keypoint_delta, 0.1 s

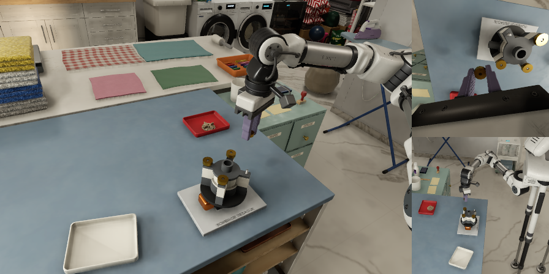R 143 396 564, 0 100 0, -63 0 -78, 23. Base. Camera 582, 4 60 80, 100 -7 0

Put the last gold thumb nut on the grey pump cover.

R494500447479500484521500512 B500500500
